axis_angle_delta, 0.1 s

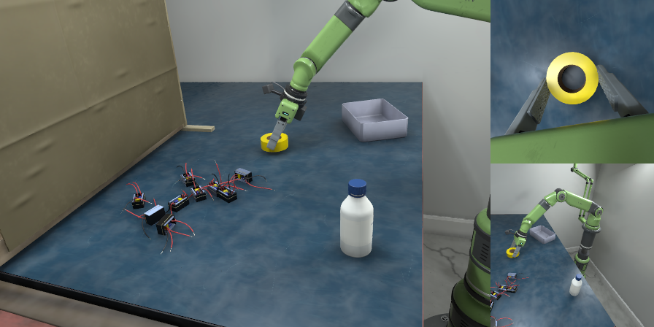R 621 -1 31, 44 3 -90, 8 -100 0, 78. Camera 263 1024 491, 37 -82 -44, -93 -36 -10

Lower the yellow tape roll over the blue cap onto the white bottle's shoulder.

position: -0.3 0.5 3.3; rotation: 0.00 0.00 1.00 0.5; gripper: 6.3
